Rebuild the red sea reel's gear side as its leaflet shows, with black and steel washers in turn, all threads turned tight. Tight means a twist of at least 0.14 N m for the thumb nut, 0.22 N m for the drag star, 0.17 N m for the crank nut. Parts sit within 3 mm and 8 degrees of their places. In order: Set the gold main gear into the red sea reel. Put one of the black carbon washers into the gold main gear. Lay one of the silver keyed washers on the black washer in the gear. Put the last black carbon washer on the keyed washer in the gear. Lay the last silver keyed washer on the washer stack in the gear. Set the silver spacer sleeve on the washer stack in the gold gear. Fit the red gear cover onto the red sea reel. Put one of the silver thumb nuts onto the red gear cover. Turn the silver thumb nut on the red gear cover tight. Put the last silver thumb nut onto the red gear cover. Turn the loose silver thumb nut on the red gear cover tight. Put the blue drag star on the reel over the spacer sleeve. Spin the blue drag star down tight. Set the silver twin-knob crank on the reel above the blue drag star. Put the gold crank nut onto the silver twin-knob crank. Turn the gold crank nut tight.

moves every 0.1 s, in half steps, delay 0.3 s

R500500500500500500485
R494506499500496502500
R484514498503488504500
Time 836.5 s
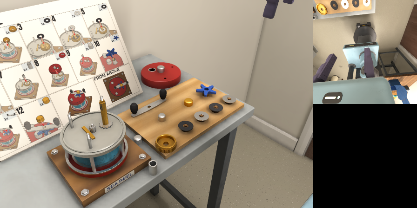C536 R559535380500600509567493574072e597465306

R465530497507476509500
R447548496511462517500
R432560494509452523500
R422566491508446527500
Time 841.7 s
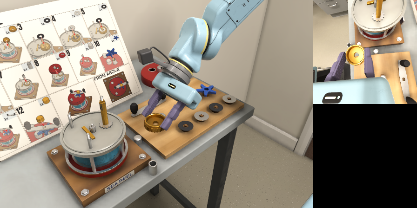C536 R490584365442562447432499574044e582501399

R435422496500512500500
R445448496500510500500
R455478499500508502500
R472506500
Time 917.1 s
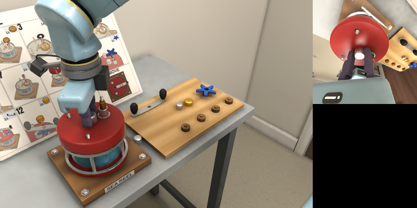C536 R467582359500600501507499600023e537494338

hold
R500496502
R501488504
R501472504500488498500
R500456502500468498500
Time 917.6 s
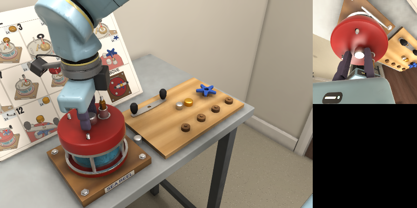C536 R467582359500600501507499600032e537494338

R504450501499442496500
R507452503501420494500
R510460502503406493500
R517468506505402493500
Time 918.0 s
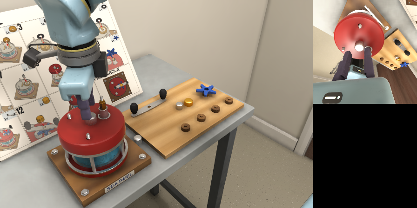C536 R468574360502600500483500599032e540492340

R524478511505400493500
R528486512505400495500
R535496515505400495500
R541502516508402497500e542474522
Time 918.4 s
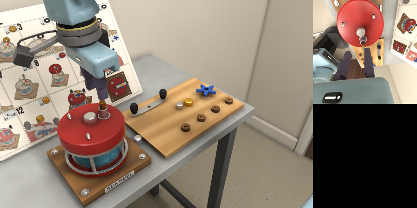C536 R471566361504600506422500563032e544488343

R541514518508402499500
R539520516506402501500
R532526513506404501500
R528532512507404503500
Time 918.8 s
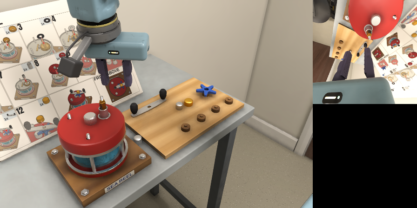C536 R479567364499599512400500493032e553483347

R524536509507406503500
R519538507505406505500
R513542504503408506500
R510544502503408506500e516518564
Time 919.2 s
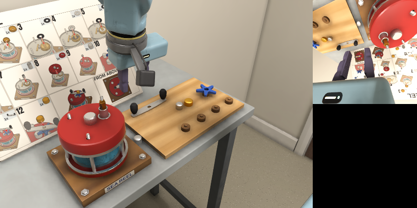C536 R486574367488599512430500428032e560480353

R508546501503408506500
R508546501501408508500
R506548497499408506500
R504548497497410507500
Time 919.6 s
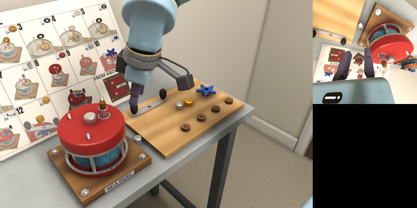C536 R488584367478597500501500400032e564484366

R502552500497424507500
R502556500499446504500
R500550498500468502500
R500540498
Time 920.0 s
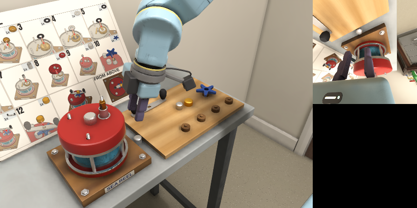C536 R489594367478596485554500416032e565495383

R500524500
hold
hold
hold
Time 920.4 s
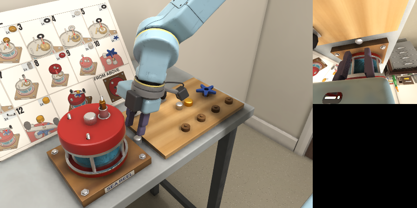C536 R489602366479596482566500425032e561501388

R500510500
R500522500
R498530498
R498530498
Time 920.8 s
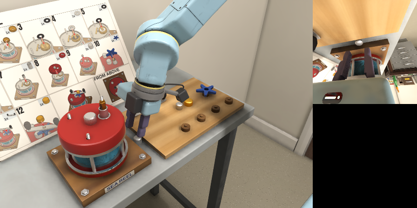C536 R489603367479596482565500424032e561502388

R498524502
R499514504
hold
hold
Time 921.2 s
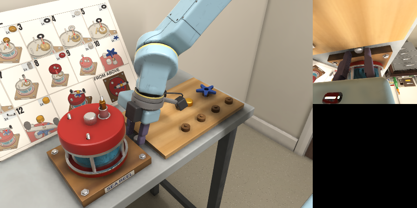C536 R489609366479596482565500424032e558505388

R500500500500500500468
hold
hold
hold
hold
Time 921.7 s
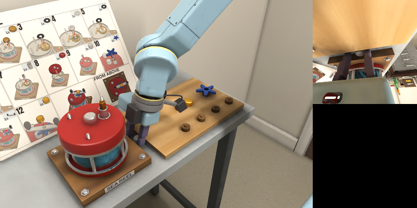C536 R489610367479596482565500424029e558505389

hold
hold
hold
R500488500
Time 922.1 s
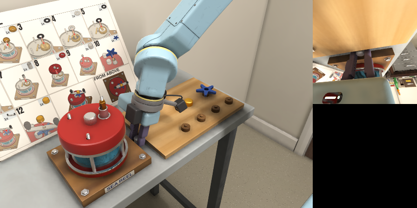C536 R489610367479596482565500424017e558505389

R500472500500496500500
R500446500500480500500e528492514
R500424498500462500500
R500412498500448500500
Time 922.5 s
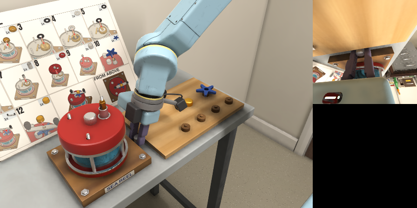C536 R489607367479596482566500425017e559504389

R495404497498438498500
R491402497498432498500
R487404496500428500500
R479412493500424500500
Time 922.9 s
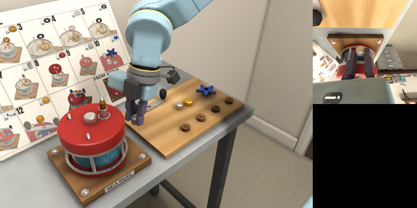C536 R488588366487596476589500454017e566502392

R470426490500422498500e457516486
R456448488500422498500e435532482
R441470487500422500500e417548474
R427500483500426500500e402566464
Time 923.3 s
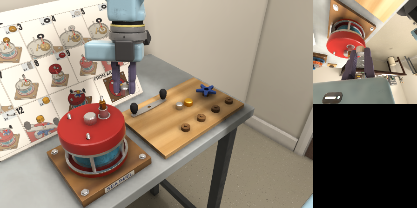C536 R484569365502596473600500508017e561503389

R418526480500434500500e393572449
R424540481500446498500e404564440
R437542485500454500500
R456536492502468502500
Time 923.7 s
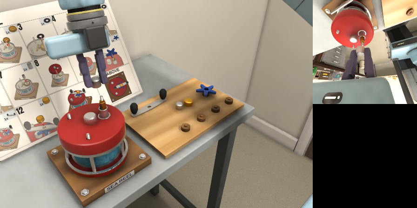C536 R468568362516596477581500558017e541516381

R477530495502484500500
R492518499500494500500
R496510501
hold
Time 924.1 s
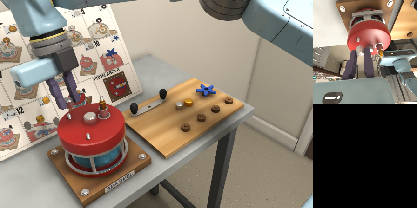C536 R459576360521596482565499576017e529525372

hold
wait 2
R502500498
R502504498
R500508500
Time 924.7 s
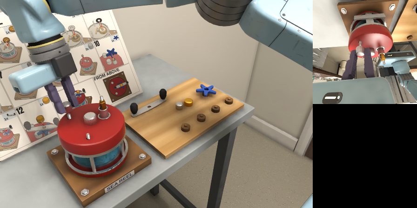C536 R458577360521596482564500577017e528526371

R500510500
R500510500
R500510500
R500512500
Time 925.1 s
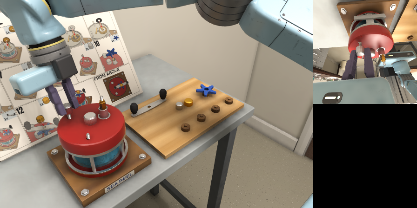C536 R458578360521596482564500576017e529526372

R500512500
R500510500
R500506500
R500506500
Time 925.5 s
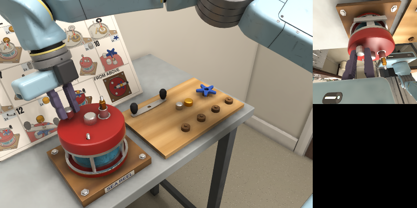C536 R458581360521596482564500577017e528527373

R500500500
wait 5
R500500498500522500500
R501500496500548500500
R501500494500566500500e525476520
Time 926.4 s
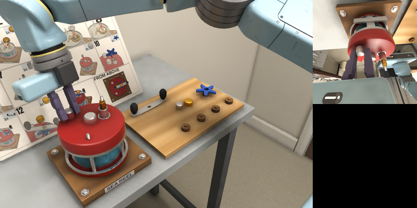C536 R458581360521596482564500576017e528527373

R499500492500576500500e530458510
R499500492500584500500e532442497
R497500490502590500500e532430481
R497498490502592500500e527424464
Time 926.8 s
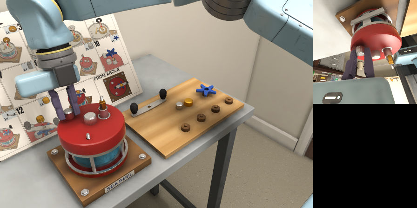C536 R458581358509596474594500533017e533522376

R495498491500596500500e522420444
R493498493500596500500e515426427
R491498493500596500500e511440428
R491498495500594500500
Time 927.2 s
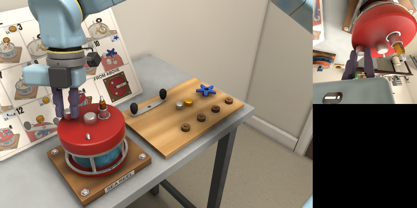C536 R458581357492596473596500473017e539507370

R491498495500594500500
R491498497500594498500
R491498497500594498500
R492498499500594500500
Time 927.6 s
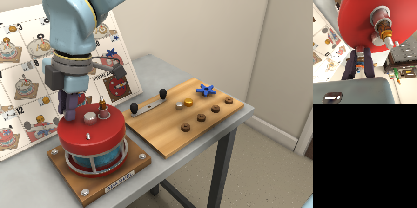C536 R456581356476596485554500416017e541496356

R492498501500594500500
R494498501500596500500
R494498503500596500500
R494498503498602498500
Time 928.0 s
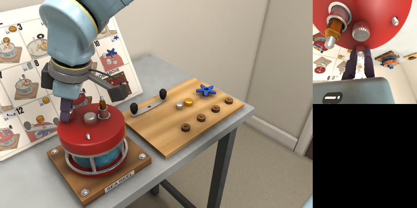C536 R454581357473596504486500401017e539493340

R497498505498604500500
R499498504500608500500
R501500504500608500500
R501500504500608500500
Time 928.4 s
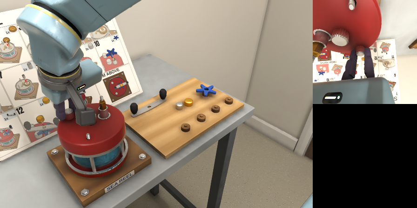C536 R454582359483596522422501438017e533498325

R503500504500606500500
R504500501500606502500
R506500501500610502500
R506500499498610502500
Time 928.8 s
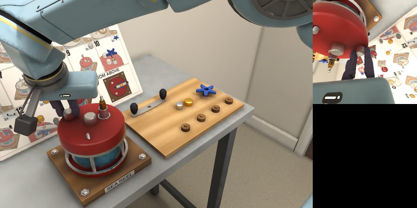C536 R454582361505596528401501514017e524509317

R508500497498610502500
R507500495500608500500
R507500493500608500500
R505500493500590502500
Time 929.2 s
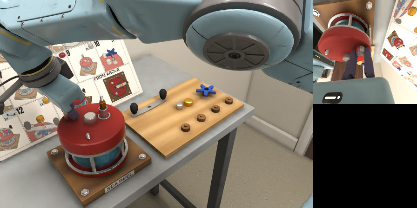C536 R456581362523596516442500581017e518520320

R503500491500566502500
R501500494500538500500
R499500494500516500500
hold
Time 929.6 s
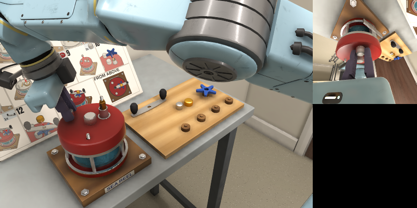C536 R457581362528596499505500600017e516525325

hold
R498500498500500500510
R498500502498494502500
R495502505498472514500
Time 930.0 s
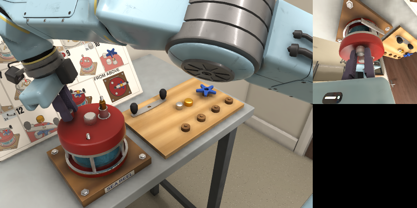C536 R458581362528596497512500599017e516525325

R491502505500450528500
R488500500497438535500
R486500500493434535500
R490500500495438521500
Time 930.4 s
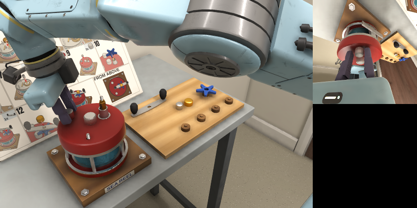C536 R456582362518598501493501600027e518520322

R493500497499440508500
R491502495500424502500
R493500493500404500500
R495498491500394498500
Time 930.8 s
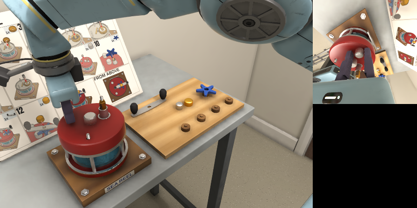C536 R454582362501600501448500585027e523511322

R496500488500392498500
R496500488500392500500
R500498488500390500500
R504500487500392500500
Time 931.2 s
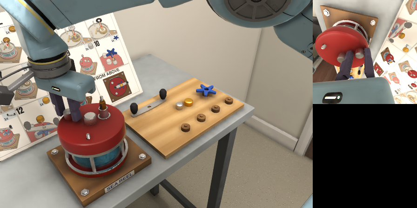C536 R453582360501600500403501526027e524509327

R506502489500392500500
R507500491500392500500
R509498493500392500500
R511500494500390500500
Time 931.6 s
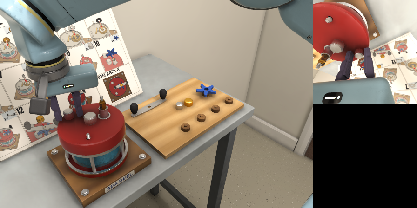C536 R454582357500600500416500446027e527505332

R514500496502390500500
R512500498502390500500
R512500502500390500500
R513500506500390498500
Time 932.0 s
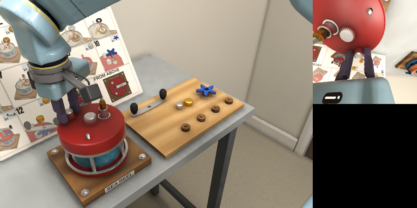C536 R456582356500600500481500402027e530502338

R511500506500392500500
R509500507500392500500
R508500511500392500500
R504500512500392500500
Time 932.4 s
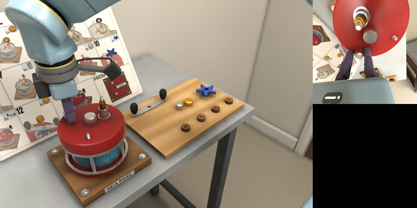C536 R458582356500600500560500420027e533501345

R502500512500390500500
R500500512500392500500
R498500512500394500500
R496500513500394498500
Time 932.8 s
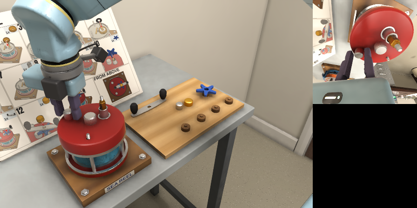C536 R459582359500600500599500488027e535501352

R494500511500396498500
R493502507500410500500
R495500505500432500500
R496500503500458500500
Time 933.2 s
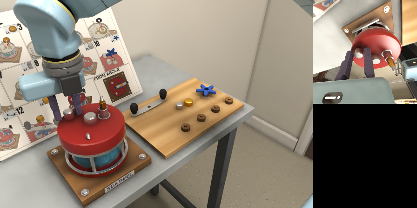C536 R458582361501600500578499562027e535504358

hold
hold
hold
R497500496500500500472
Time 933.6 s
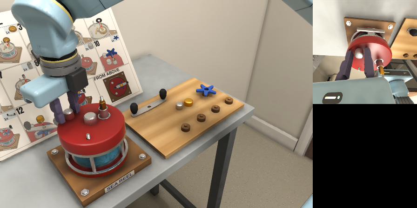C536 R458582362500600501552499585027e535506360

R497500492500504500500
R499500494500524500500
R501500496500548500500
R503500495500574500500
R505500495500592500500
